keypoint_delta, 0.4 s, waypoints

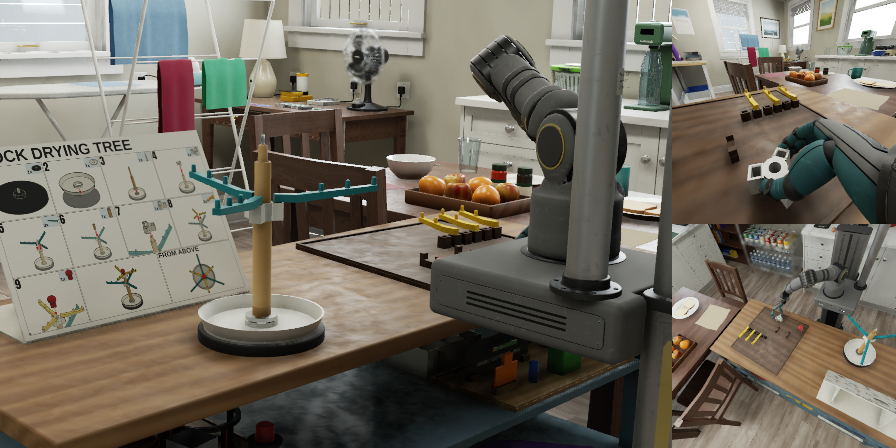R 352 454 1895, -70 71 12, 17 0 99, 39, tips 13 12 104, 18 63 105, 3 63 105. Base. Camera 495, 0 21 98, 100 -2 0

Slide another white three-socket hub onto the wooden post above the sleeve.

R500462501502499513497499485t501517497i500489498m500493498 B500500500
